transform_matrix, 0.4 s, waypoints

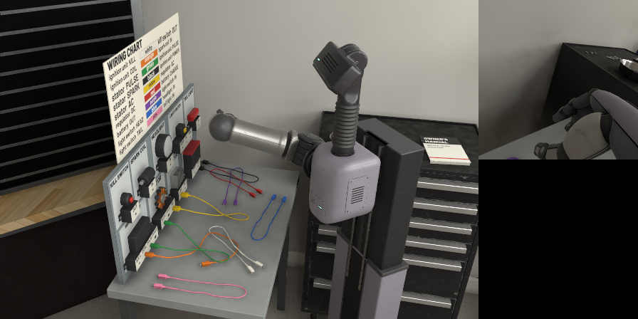R 81 -644 182, -5 -53 -84, -100 4 3, 21, tips 12 16 105, 13 63 105, 6 37 62, -9 34 55. Base. Camera 836 1043 1122, -35 -80 -49, -91 40 -1
matrix: -0.020 -0.999 -0.050 0.081 -0.844 0.044 -0.535 -0.644 0.536 0.031 -0.843 0.182; gripper: 0.021; thumb: 0.012 0.016 0.105; index: 0.013 0.063 0.105; middle: 0.006 0.037 0.062; ring: -0.009 0.034 0.055
base: 0.000 0.000 0.000

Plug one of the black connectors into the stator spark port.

matrix: 0.357 -0.876 0.325 0.121 -0.687 -0.482 -0.544 -0.704 0.633 -0.030 -0.774 0.080; index: 0.012 0.063 0.105
